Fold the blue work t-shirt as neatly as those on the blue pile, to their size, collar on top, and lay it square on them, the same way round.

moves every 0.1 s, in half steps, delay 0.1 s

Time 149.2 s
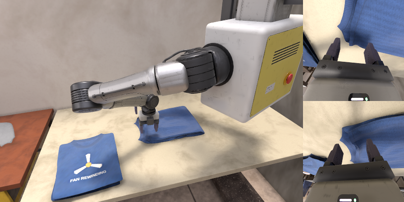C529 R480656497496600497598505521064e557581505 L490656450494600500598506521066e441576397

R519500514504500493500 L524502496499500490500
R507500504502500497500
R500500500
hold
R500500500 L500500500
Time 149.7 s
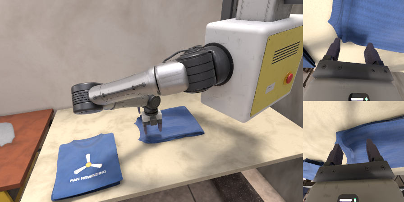C529 R483656499500600500598500522064e558579507 L494656449500600500598500521066e441577397

R502504497 L502504504
R504510493 L502510508
R508520491 L501518513
R510526492 L503524514
R508530491 L501528513
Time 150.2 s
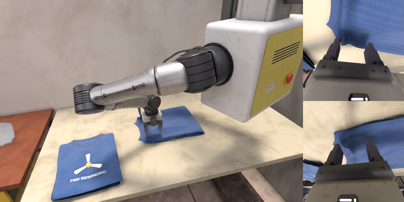C529 R484659498500600500598500522064e559580506 L495659451500600500598500522066e442578398

R505532492 L501530513
R505530492 L499532509
R503528495 L501530506
R501524498 L502524504
R501518498 L502516501
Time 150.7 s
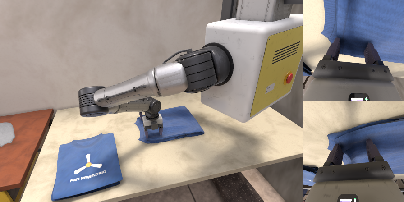C529 R486667496500600500598500522064e559586503 L495667454500600500598500521066e445584401

L498508499
hold
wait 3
R500504500 L500502500
R500506500
R500508500 L500504500
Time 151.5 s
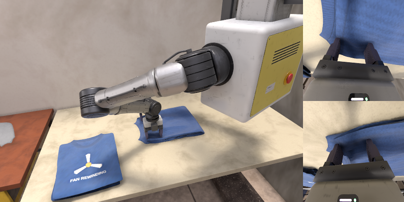C529 R486669496500600500598500522064e559587503 L495669453500600500598500521066e445584401

R500508500
L500504500499500502500
hold
hold
R500504500 L500504500
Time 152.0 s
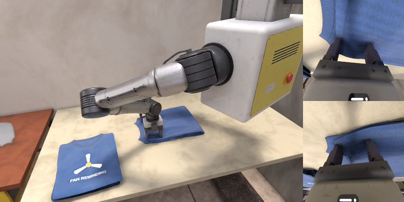C529 R486670496500600500598500522064e559587502 L495669454500600499598500521066e445585402

hold
R502504501500500500496 L502504501500500500493
R503504499
R504506500500500500490 L504504500500500500490
R508506503500500500490 L507504500
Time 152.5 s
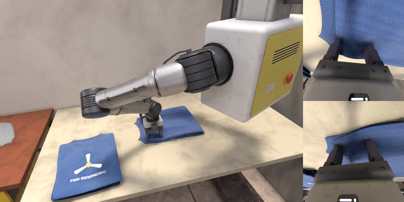C529 R486670496500600500598500522064e559587502 L495670454500600499598500521064e445585402

R509504501500500500494 L507504500500500500493
R509504501 L509504501
R509506501500500500494 L509504501500500500495
R511506502 L509504501
R511506502498502499495 L507506500500500500495
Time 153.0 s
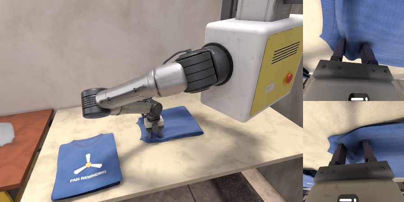C529 R487670496500600500598500522045e560587504 L497670454500600500598500521045e446586403

R511508502 L509506501
R511508502500500500494 L507506500500500500494
R512508500 L510506499
R513508501501500498495 L510504499499500502495
R513508501 L510504499
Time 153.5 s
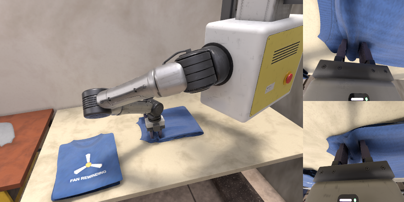C529 R488670497499600500598501521035e562587505 L498670454500600500598500521035e446586403

R513508501499500497493 L510506499500500500494
R513508501 L510506499
R512506500500500500490 L510506499500500500490
R513508501500500500490 L513506501500500500490
R517508503501500498492 L516506501498500499491
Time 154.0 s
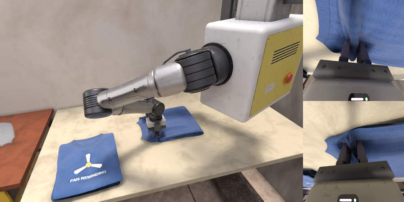C529 R490670497499600500598501521016e563587507 L499670455499600500598501521018e447587404

R513508501499500497492 L514506500498500499491
R512510500501500498495 L508506498500500500494
R507510500 L507506497501500498494
L505506496499500497495
R506508499498500499500 L505506496498500499495
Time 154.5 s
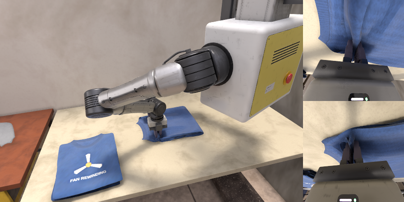C529 R491670497500600500598500521007e564587508 L501670455499600500598501521010e447587405

L506506499500500500495
hold
hold
hold
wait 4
R506502499501500498505 L503502495498500499510
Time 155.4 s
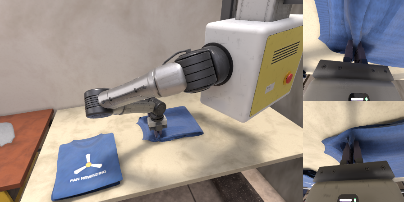C529 R491670497500600500598500521007e564587508 L501669455499600500598501521009e447587405

R504496498501500498513 L501496494499500497511
R499490497 L499490494
R493486496501500498526 L493484496498500499518
R489482495 L489482498
R483482497500500500523 L485482498500500500517
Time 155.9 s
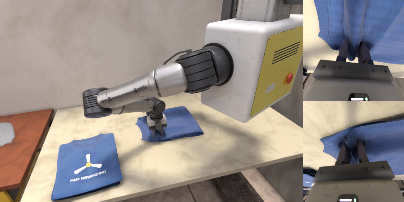C529 R491667497501600500598499521032e563585508 L500666454500600499598500521033e446585404

R483484497 L483484497
R483486497500500500517 L483486497500500500516
R482486496 L483486497
R482488496500500500511 L482488496500500500511
R483492497 L482490496
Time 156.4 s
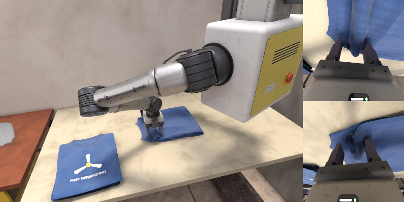C529 R486663496501600500598499521066e560583506 L495663453500600499598500521066e444582400

R486494496500500500504 L486494496500500500504
R489496495 L489496498
R492496497 L491498499
hold
R499500502
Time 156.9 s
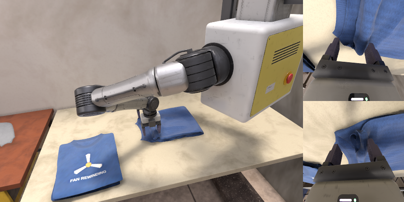C529 R483661495501600500598499521070e558583503 L492661453500600499598500521070e443580398

L500500500
hold
hold
R501504498 L502504501501500498500
R503506495501500498500 L502506504502500497500
R505512492501500494500 L501512506501500494500
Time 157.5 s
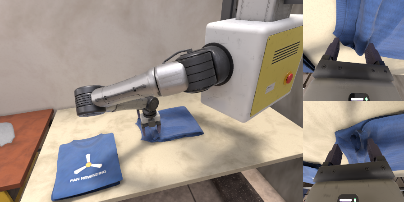C529 R483662495501600500598499521070e558583503 L492662453501600500598499521070e443580398

R504514490503500492500 L501516506501500494503
R504518490503500492500 L502520504503500492500
R504520493501500491500 L504522505504500490500
R505524496501500491500 L502522504504500490500
R502522497503500492500 L502520504503500492500
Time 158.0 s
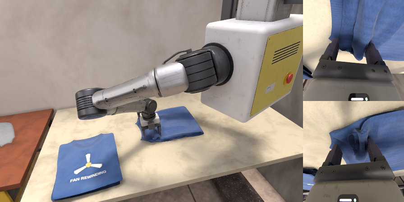C529 R485667493509600502597491521070e555587497 L493667454509600502597491521073e444583397

R501518498501500494500 L502516501501498494500
R501512498500500496500 L502512501500500496500
L499508502501500498497
R500502500 L499504502501500498496
L500500500500500500509e500496504
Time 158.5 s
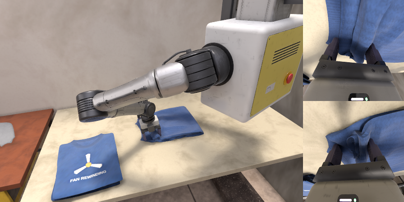C529 R485670492512599502597488521070e553589494 L493670455512599503597487521073e444585396

Le499494506
hold
hold
hold
hold
hold
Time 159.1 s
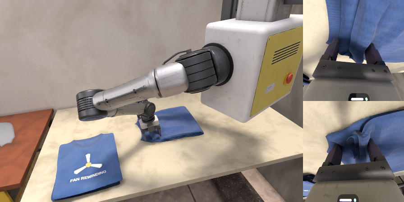C529 R485670492512599503597488521070e553589494 L493670455512599503597488521072e444584397

hold
R500502500 L500504500
R500504500 L502506501
R500504500 L502506501
R502504501 L503508499
R503504499500500500503
R503506499500500500503 L503506499
